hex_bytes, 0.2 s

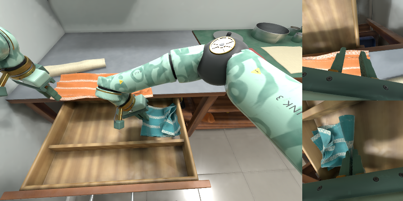R -24 443 250, 47 88 1, -88 47 -5, 3. L -368 340 288, 0 100 8, -95 -3 31, 32. Base. Head -3 52. Camera 1158, 0 79 62, 100 0 0

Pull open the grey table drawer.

8098B68148517DF7F6FFF800800800800800800B5D800800800800800
